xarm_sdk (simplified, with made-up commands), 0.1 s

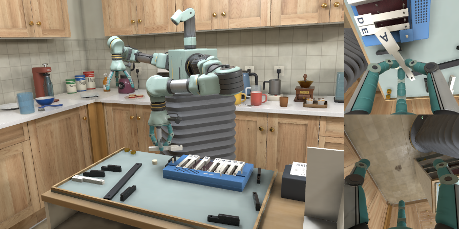R 374 -252 277, 0 0 -100, 0 100 0, 142, tips 0 -82 147, 71 41 147, -71 41 147. L 316 396 107, -3 1 -100, 38 92 -1, 14, tips 0 17 146, 11 -8 145, -12 -8 145. Base. Camera 618 1488 505, -30 -93 -23, -95 32 -4
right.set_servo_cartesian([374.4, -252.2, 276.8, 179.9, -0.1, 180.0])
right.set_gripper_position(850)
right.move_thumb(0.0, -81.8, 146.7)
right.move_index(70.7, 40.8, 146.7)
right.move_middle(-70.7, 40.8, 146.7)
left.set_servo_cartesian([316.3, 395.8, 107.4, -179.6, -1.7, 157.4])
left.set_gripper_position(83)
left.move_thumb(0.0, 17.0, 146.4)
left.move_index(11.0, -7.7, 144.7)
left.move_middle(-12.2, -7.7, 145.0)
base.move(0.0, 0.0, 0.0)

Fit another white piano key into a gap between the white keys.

right.set_servo_cartesian([374.6, -252.2, 276.8, 179.9, -0.1, 180.0])
left.set_servo_cartesian([264.2, 434.7, 108.1, -180.9, -2.3, 186.0])
left.set_gripper_position(0)
left.move_thumb(0.0, 13.2, 144.9)
left.move_index(9.6, -5.0, 143.4)
left.move_middle(-10.6, -5.7, 144.1)
base.move(0.1, 0.0, 0.0)
